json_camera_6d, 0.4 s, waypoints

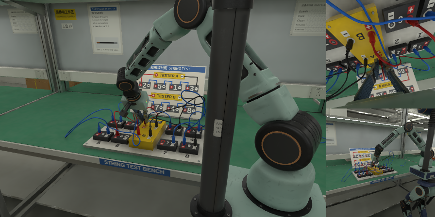R -90 48 988, 15 55 82, -96 -10 25, 12. Base. Camera 1357, -1 -93 -37
{"arm": {"position": [-0.090, 0.048, 0.988], "rotation": [-0.218, 0.830, -0.513, -0.964, -0.101, 0.246], "gripper": 0.012}, "base": [0.000, 0.000, 0.000]}

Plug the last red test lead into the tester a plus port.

{"arm": {"position": [-0.090, 0.069, 0.996], "rotation": [-0.218, 0.831, -0.512, -0.964, -0.101, 0.246], "gripper": 0.000}, "base": [0.000, 0.000, 0.000]}
